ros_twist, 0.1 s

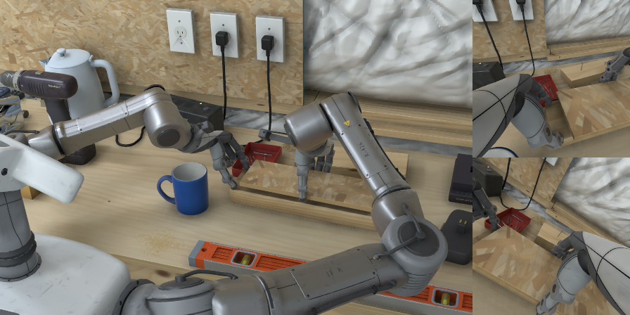R 707 -248 72, 2 8 -100, 100 -4 2, 95, tips 9 -6 134, 24 106 136, 7 105 135, -11 106 132. L 717 -85 54, -1 -53 -85, -100 0 1, 41, tips 12 -11 134, 16 -90 135, 6 -47 80, -11 -43 72. Camera -546 -583 947, 79 31 -53, 34 -94 -5

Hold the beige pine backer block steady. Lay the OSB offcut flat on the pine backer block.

right_twist: {linear: {x: 0.007, y: 0.000, z: -0.017}, angular: {x: 0.00, y: 0.00, z: 0.00}}
right_gripper: {position: 0.081}
right_thumb: {thumb_x: 0.000, thumb_y: 0.000, thumb_z: 0.000}
right_index: {index_x: 0.000, index_y: 0.000, index_z: 0.000}
right_middle: {middle_x: 0.000, middle_y: 0.000, middle_z: 0.000}
right_ring: {ring_x: 0.000, ring_y: 0.000, ring_z: 0.000}
left_twist: {linear: {x: 0.000, y: 0.000, z: 0.000}, angular: {x: 0.00, y: 0.00, z: 0.00}}
left_gripper: {position: 0.026}
left_thumb: {thumb_x: 0.000, thumb_y: 0.000, thumb_z: 0.000}
left_index: {index_x: -0.001, index_y: 0.010, index_z: 0.000}
left_middle: {middle_x: 0.000, middle_y: 0.000, middle_z: 0.000}
left_ring: {ring_x: 0.000, ring_y: 0.000, ring_z: 0.000}
